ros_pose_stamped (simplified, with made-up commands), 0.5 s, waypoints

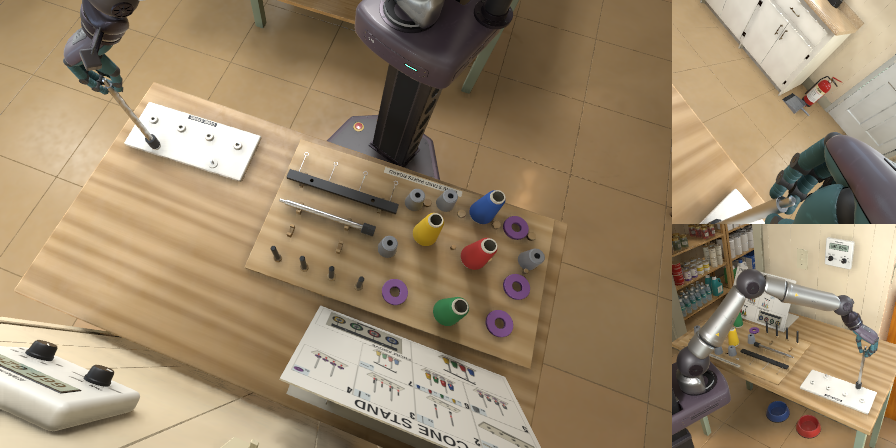R 658 -304 238, -2 1 -100, 62 -79 -2, 9, tips 15 33 124, 22 60 126, 4 54 125, -13 52 122, -28 54 109. Base. Camera 764 361 871, -27 -20 -94, -65 76 2
pose: {position: {x: 0.6579, y: -0.3037, z: 0.2375}, orientation: {x: -0.945, y: -0.327, z: 0.006, w: 0.007}}
gripper: {position: 0.0089}
thumb: {thumb_x: 0.0147, thumb_y: 0.0329, thumb_z: 0.1243}
index: {index_x: 0.0215, index_y: 0.0595, index_z: 0.1256}
middle: {middle_x: 0.0037, middle_y: 0.0541, middle_z: 0.1253}
ring: {ring_x: -0.0128, ring_y: 0.0517, ring_z: 0.1220}
little: {little_x: -0.0276, little_y: 0.0543, little_z: 0.1092}
base: {forward: 0.0000, left: 0.0000, turn_left: 0.000}

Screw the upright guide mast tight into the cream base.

pose: {position: {x: 0.6584, y: -0.3037, z: 0.2386}, orientation: {x: -0.949, y: -0.316, z: 0.000, w: 0.000}}
gripper: {position: 0.0000}
thumb: {thumb_x: 0.0159, thumb_y: 0.0411, thumb_z: 0.1223}
index: {index_x: 0.0205, index_y: 0.0561, index_z: 0.1244}
middle: {middle_x: 0.0037, middle_y: 0.0519, middle_z: 0.1245}
ring: {ring_x: -0.0128, ring_y: 0.0506, ring_z: 0.1219}
little: {little_x: -0.0276, little_y: 0.0532, little_z: 0.1092}
base: {forward: 0.0000, left: 0.0002, turn_left: 0.001}
